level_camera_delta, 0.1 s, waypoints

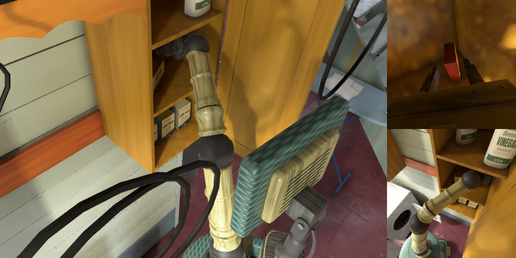R -58 633 1042, -45 45 77, 86 -1 51, 53. Camera 2366, 5 71 70, 100 -6 0

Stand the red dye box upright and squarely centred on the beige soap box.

R496503508499501500500
